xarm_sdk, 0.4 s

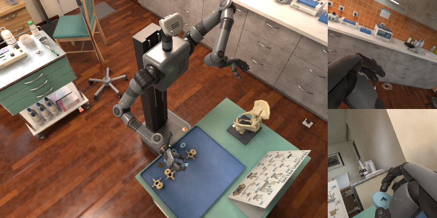R 532 -410 193, 88 33 -34, 45 -81 38, 17, tips 18 22 107, 26 67 109, 6 44 68, -13 41 61. L 457 240 354, 86 2 -51, 3 -100 0, 72, tips 17 -2 123, 28 -91 124, 6 -90 125, -17 -91 121. Base. Camera 764 -796 1389, -40 41 -82, 75 66 -3
right.set_servo_cartesian([531.5, -409.8, 192.7, 132.1, -59.4, 72.8])
right.set_gripper_position(151)
right.move_thumb(17.8, 21.9, 107.5)
right.move_index(25.8, 67.1, 109.2)
right.move_middle(5.6, 43.8, 67.7)
right.move_ring(-13.3, 41.4, 60.6)
left.set_servo_cartesian([457.4, 239.5, 354.4, 179.7, -59.4, 2.0])
left.set_gripper_position(636)
left.move_thumb(17.0, -2.4, 123.5)
left.move_index(27.6, -91.0, 124.3)
left.move_middle(5.6, -90.4, 125.0)
left.move_ring(-16.5, -91.1, 120.9)
base.move(0.0, 0.0, 0.0)

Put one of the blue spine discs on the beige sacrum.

right.set_servo_cartesian([554.1, -328.9, 246.8, 139.5, -54.3, 75.3])
right.set_gripper_position(125)
right.move_thumb(18.2, 23.0, 106.8)
right.move_index(25.8, 63.3, 107.7)
right.move_middle(5.6, 44.1, 67.0)
right.move_ring(-13.6, 42.0, 59.9)
left.set_servo_cartesian([457.6, 239.3, 354.3, 179.7, -59.3, 2.0])
left.set_gripper_position(637)
left.move_thumb(16.9, -2.6, 123.5)
left.move_index(27.4, -91.1, 124.3)
left.move_middle(5.6, -90.6, 125.0)
left.move_ring(-17.0, -90.9, 120.9)
